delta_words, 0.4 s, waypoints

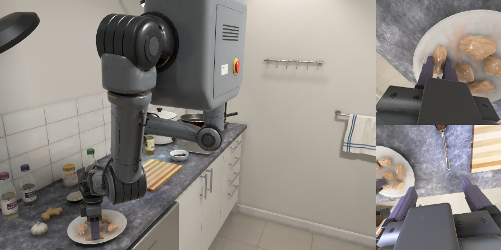R -255 515 1171, -3 100 1, 40 0 92, 94. L -329 683 918, 1 99 -11, -31 11 94, 23. Base. Camera 708, 0 28 96, 100 -1 0

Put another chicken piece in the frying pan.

R left 18 down 29 near 43 ccw 17 close 40 L left 4 up 47 near 5 cw 2 tipleft 1 close 1 B500500500
